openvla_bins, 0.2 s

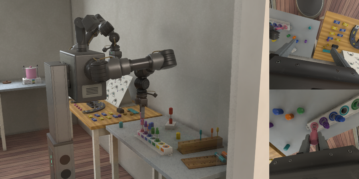R 49 165 1991, 2 98 22, 19 21 -96, 25. L -132 -148 2148, 2 98 21, -45 -18 88, 110. Base. Camera 734, -2 -98 -21

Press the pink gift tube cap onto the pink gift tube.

131 137 130 122 123 154 1 128 128 128 128 128 128 255 128 128 128
